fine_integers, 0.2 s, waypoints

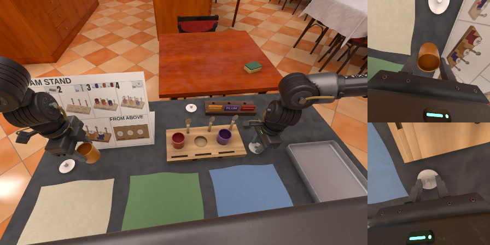R 393 -348 23, 0 0 -100, 100 -3 0, 34. L 402 297 116, 0 -5 -100, 100 -2 1, 53. Base. Head -7 53. Camera 124 -8 586, 60 -7 -80, -12 -99 0
39269,-34836,2329,-22478,-21916,-15,3374,40198,29670,11604,22169,21661,-526,5343,0,0,0,-1208,9192

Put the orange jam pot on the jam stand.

39275,-34870,2304,-22473,-21914,-23,3374,39790,25680,12380,22197,21653,-566,4910,4,-2,-3,-1216,9189
